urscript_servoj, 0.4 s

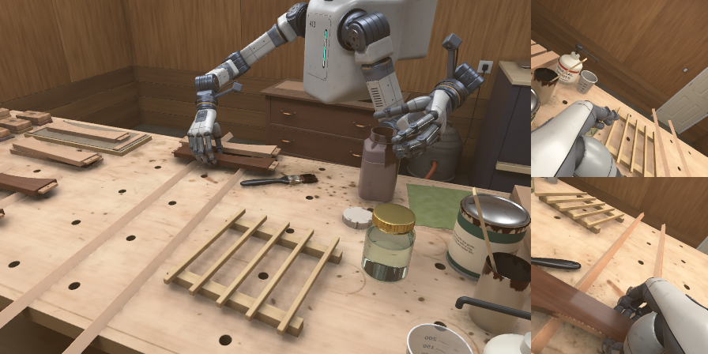R joints 51 26 -68 89 -113 50 -173, 442 46 29, -18 21 -96, 65 76 5, 35, tips 17 21 124, 21 71 125, 4 71 125, -13 70 122, -28 69 110. L joints -18 11 100 126 81 -89 44, 205 473 231, 87 -35 -35, -33 -94 11, 96, tips 15 12 123, 21 -106 124, 4 -106 125, -13 -107 122, -28 -104 102. Torso joints 686. Camera 698 1025 491, -34 -81 -47, -92 39 0
servoj([0.8815, 0.4613, -1.1835, 1.5534, -1.9752, 0.8727, -3.0236]) # right
rq_move(163) # right
set_thumb([0.017, 0.021, 0.124]) # right
set_index([0.021, 0.071, 0.125]) # right
set_middle([0.004, 0.071, 0.125]) # right
set_ring([-0.013, 0.070, 0.122]) # right
set_little([-0.028, 0.069, 0.110]) # right
servoj([-0.3064, 0.1853, 1.7399, 2.2018, 1.4223, -1.5502, 0.7763]) # left
rq_move(0) # left
set_thumb([0.015, 0.012, 0.123]) # left
set_index([0.021, -0.106, 0.124]) # left
set_middle([0.004, -0.106, 0.125]) # left
set_ring([-0.013, -0.107, 0.122]) # left
set_little([-0.028, -0.104, 0.102]) # left
set_torso([0.686])

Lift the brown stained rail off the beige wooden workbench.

servoj([0.8839, 0.4614, -1.1953, 1.5474, -1.9725, 0.8601, -3.0236]) # right
rq_move(202) # right
set_thumb([0.018, 0.055, 0.113]) # right
set_index([0.020, 0.052, 0.119]) # right
set_middle([0.004, 0.061, 0.122]) # right
set_ring([-0.012, 0.065, 0.121]) # right
set_little([-0.027, 0.067, 0.109]) # right
servoj([-0.3043, 0.1775, 1.7370, 2.1987, 1.4205, -1.5468, 0.7655]) # left
set_torso([0.706])
